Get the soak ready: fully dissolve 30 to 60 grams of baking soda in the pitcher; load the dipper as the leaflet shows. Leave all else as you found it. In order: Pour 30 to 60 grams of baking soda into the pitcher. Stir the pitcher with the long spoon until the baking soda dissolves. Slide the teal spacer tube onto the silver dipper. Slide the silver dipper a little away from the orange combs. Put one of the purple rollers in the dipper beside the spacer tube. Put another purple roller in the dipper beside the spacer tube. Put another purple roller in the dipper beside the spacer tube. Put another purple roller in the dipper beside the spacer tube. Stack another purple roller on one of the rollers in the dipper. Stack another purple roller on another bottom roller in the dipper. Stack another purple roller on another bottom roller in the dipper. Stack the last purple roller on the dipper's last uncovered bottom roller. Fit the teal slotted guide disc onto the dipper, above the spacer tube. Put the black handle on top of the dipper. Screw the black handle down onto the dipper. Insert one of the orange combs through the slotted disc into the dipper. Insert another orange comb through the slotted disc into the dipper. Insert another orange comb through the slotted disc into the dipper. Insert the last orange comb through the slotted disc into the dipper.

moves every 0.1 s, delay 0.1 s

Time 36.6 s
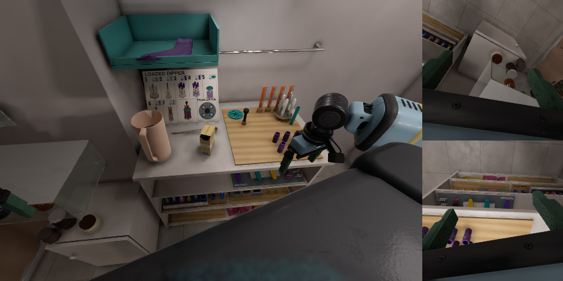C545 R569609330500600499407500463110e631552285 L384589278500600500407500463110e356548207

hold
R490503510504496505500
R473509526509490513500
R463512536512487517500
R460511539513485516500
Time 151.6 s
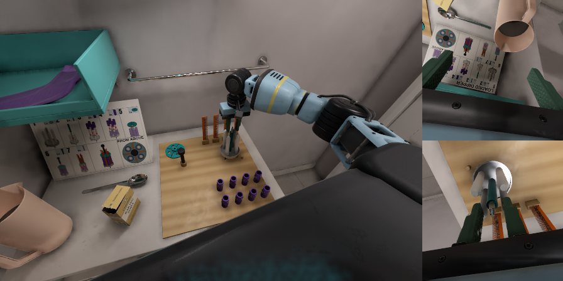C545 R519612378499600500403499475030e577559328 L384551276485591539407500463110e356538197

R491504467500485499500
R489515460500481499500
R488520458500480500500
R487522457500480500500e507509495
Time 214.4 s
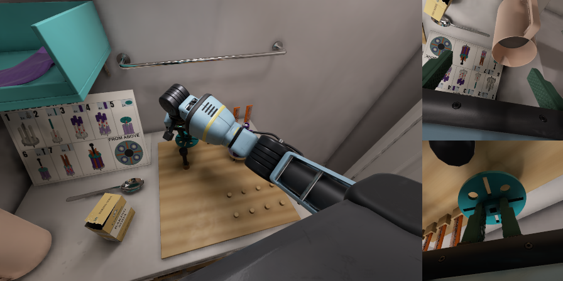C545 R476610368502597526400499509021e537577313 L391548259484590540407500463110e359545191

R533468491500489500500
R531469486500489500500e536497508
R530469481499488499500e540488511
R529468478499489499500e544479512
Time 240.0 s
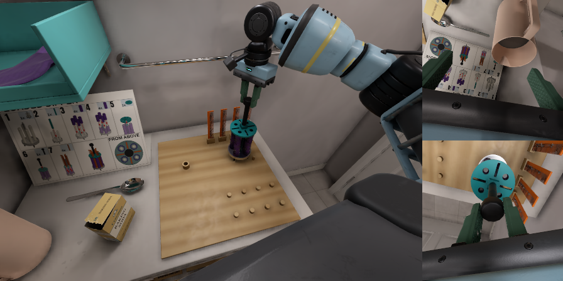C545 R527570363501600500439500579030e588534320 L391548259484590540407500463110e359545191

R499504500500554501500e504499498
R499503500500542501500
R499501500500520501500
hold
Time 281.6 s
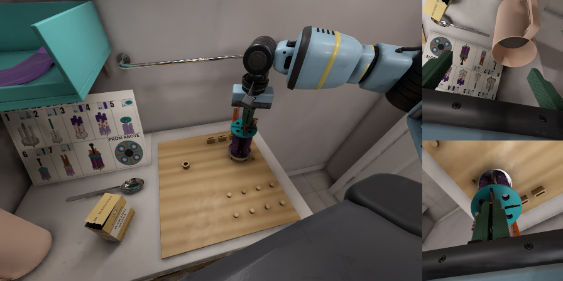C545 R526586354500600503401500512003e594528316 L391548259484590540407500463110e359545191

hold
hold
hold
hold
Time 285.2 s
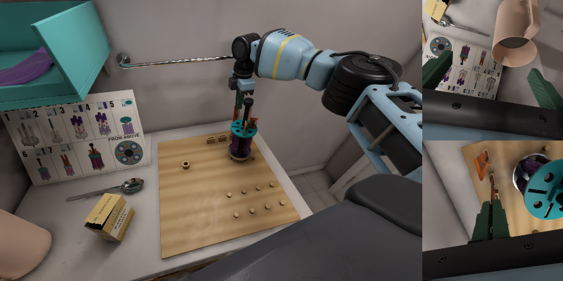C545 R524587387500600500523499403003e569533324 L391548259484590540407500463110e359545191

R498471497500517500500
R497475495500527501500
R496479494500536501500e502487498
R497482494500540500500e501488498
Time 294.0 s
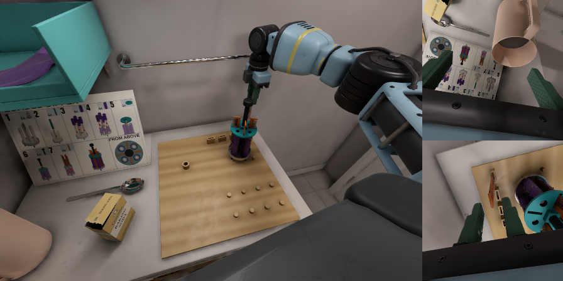C545 R537586391500600501525501403028e575533323 L391548259484590540407500463110e359545191

R501513499
R501514499
R500513499499500501500
R500511500
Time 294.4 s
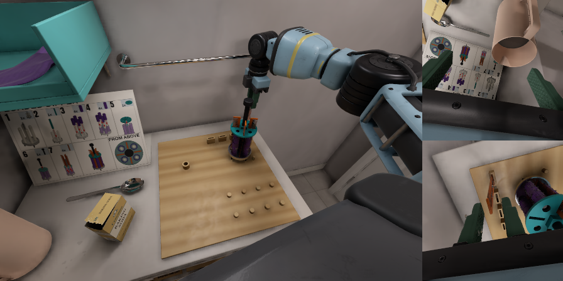C545 R537590390500600500525500403028e576533323 L391548259484590540407500463110e359545191

R500507501500500500472
hold
hold
hold
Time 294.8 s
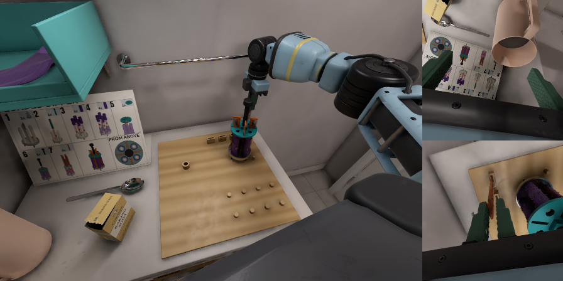C545 R537593390500600500525500403005e576535323 L391548259484590540407500463110e359545191

R500498500
R500487500
R500474499500499500500
R499466498500492500500
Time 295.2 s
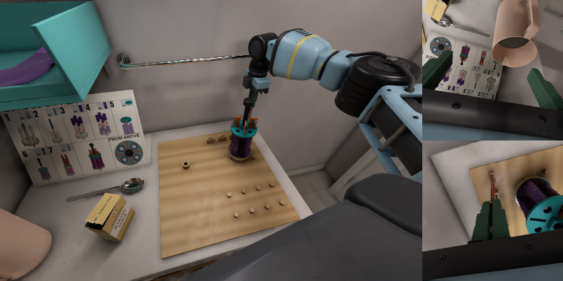C545 R537589390500600500525500403003e576534323 L391548259484590540407500463110e359545191

R498462496500484500500
R496459494500475500500e497480499
R494457493499466500500e495478496
R494456491499462501500
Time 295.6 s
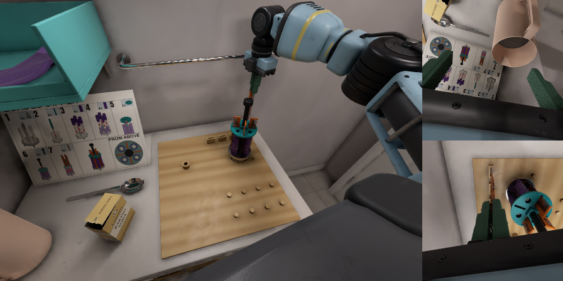C545 R535569388499600499559500419003e575524322 L391548259484590540407500463110e359545191

R494457490499460501500
R492463487500460500500
R489471483500462500500
R488483477499469500500e509491496
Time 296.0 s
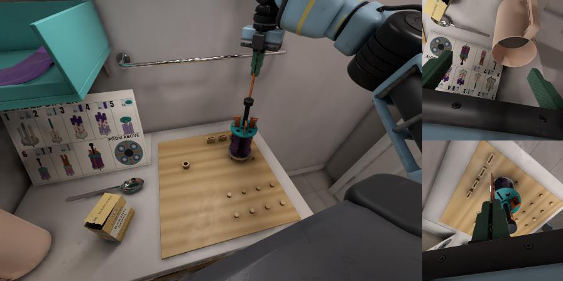C545 R532554383499600498591500459003e573519321 L391548259484590540407500463110e359545192

R489493474499477500500e515495495
R492499478500487500500
R496502485499495501500
R498502492
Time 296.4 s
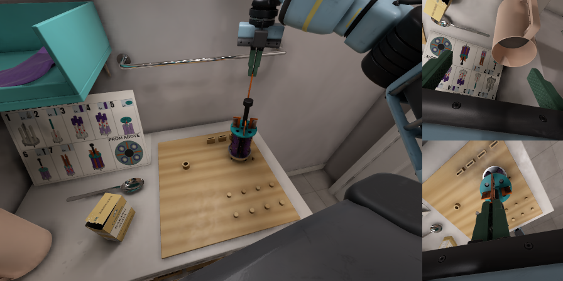C545 R528552373499600498599500488003e579517320 L391548259484590540407500463110e359545191

R499501498500500500500
hold
R500500500
hold
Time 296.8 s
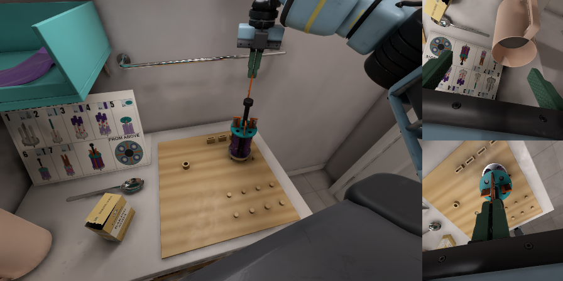C545 R528552372500600498599500488003e580517319 L391548259484590540407500463110e359545191

R501502500
R500504499
R500505499
R500504499499501499500
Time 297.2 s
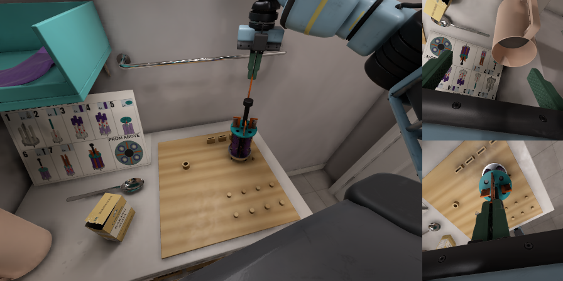C545 R528553372500600498599500488003e580518319 L391548259484590540407500463110e359545191

R500504499
R500504500500500500500
R500504500
R500504500
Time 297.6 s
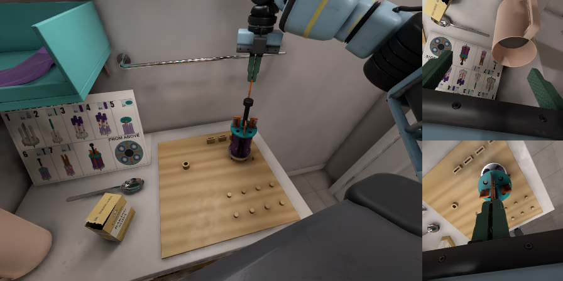C545 R528555372500600497599499488003e580519320 L391548259484590540407500463110e359545191

R500503500
R500502500
hold
hold
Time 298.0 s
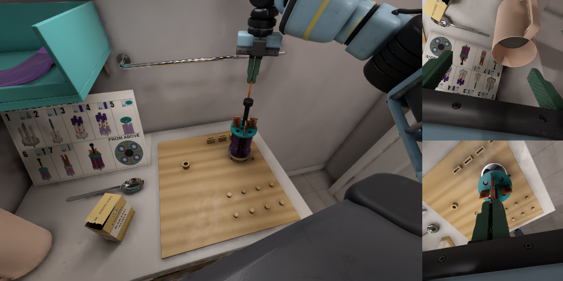C545 R528556372500600497599500487003e581519320 L391548259484590540407500463110e359545191

hold
R500516500
R500531499
R500538499e508514501
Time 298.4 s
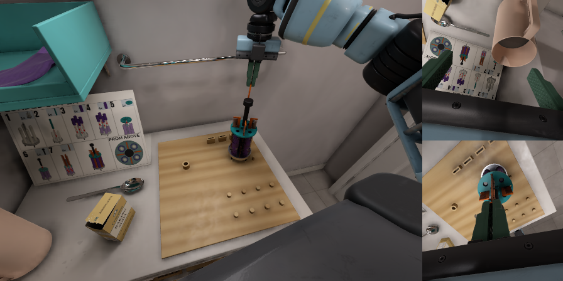C545 R528563371500600497599499488003e582523320 L391548259484590540407500463110e359545191

R500536500
R500535500
R500534499
R500529499
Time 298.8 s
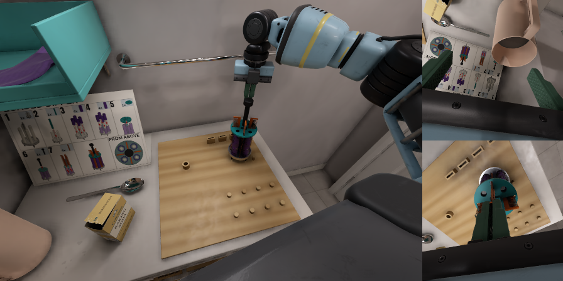C545 R528578371500600497599500488003e585529320 L391548259484590540407500463110e359545191

R500523500
R500514500
R500508499500500500513
R500503500
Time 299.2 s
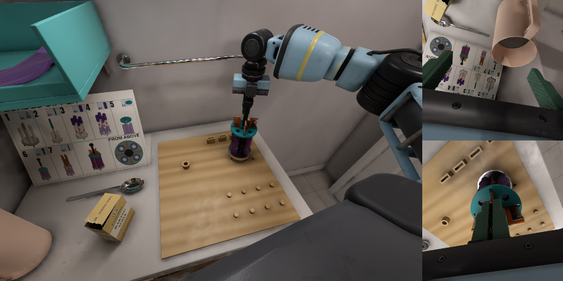C545 R528585371500600497599500488003e585532321 L391548259484590540407500463110e359545191

hold
hold
hold
hold
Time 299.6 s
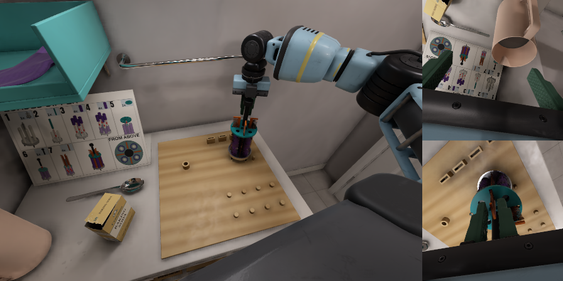C545 R528586371500600497599500488016e586532321 L391548259484590540407500463110e359545191

R505484503e500490499
R512469506500500500540
R522470502500500500540
R533480496500500500540
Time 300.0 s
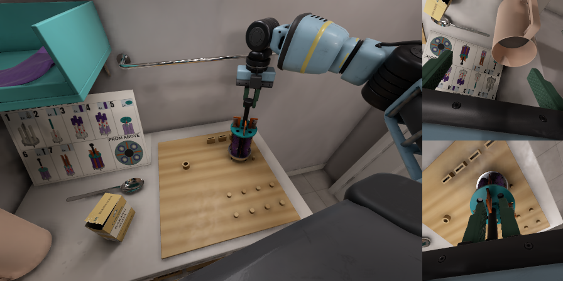C545 R533577372500600497599500487034e588528319 L391548259484590540407500463110e359545191

R540485493500500500540
R543488490500500500540
R542490485500500500540
R539490480500500500533e534497479
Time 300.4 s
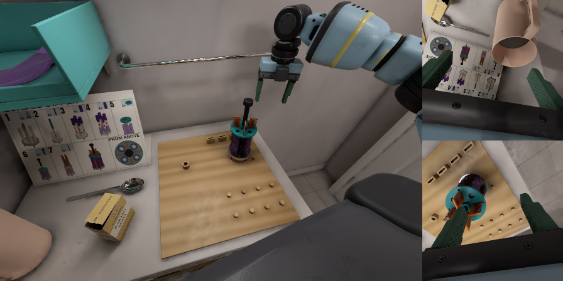C545 R549571369500600497599500488085e598528314 L391548259484590540407500463110e359545191

R534490473
R531490468
R528490467
R526491469
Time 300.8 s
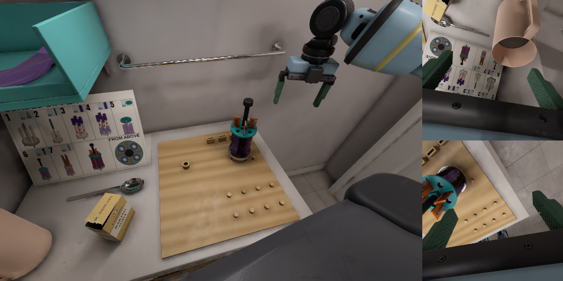C545 R565566355500600498599500487110e617529301 L391548259484590540407500463110e359545191

R519494477
R512496485
R506498493
hold
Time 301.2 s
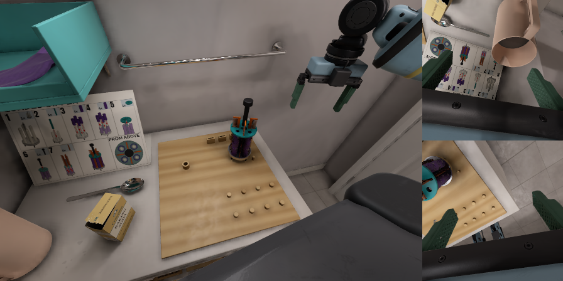C545 R572564348500600498599500488110e623531295 L391548259484590540407500463110e359545191

hold
hold
hold
hold
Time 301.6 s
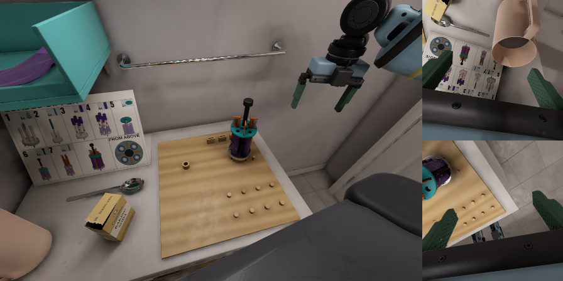C545 R572564348500600497599500488110e623531295 L391548259484590540407500463110e359545191

hold
hold
hold
hold
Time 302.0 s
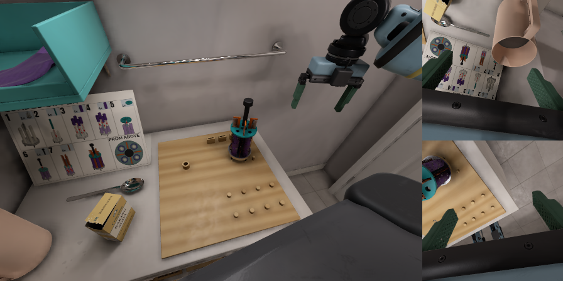C545 R572564348500600497599500487110e623531295 L391548259484590540407500463110e359545191

hold
hold
hold
hold
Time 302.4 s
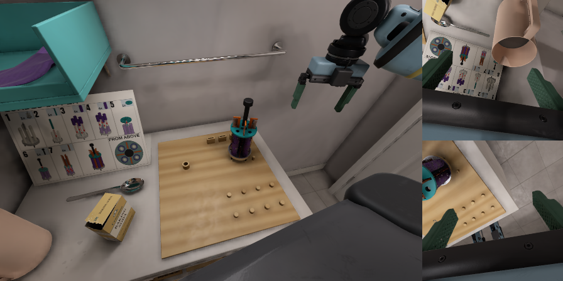C545 R572564348500600497599500487110e623531295 L391548259484590540407500463110e359545191

hold
hold
hold
hold
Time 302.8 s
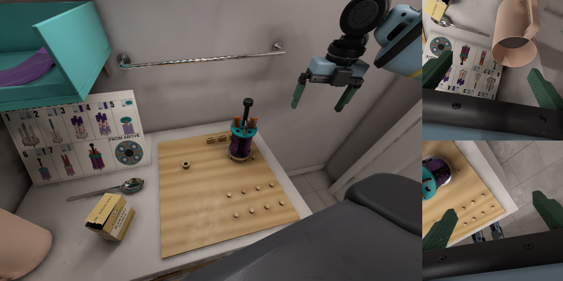C545 R572564348500600497599500488110e623531295 L391548259484590540407500463110e359545191

done
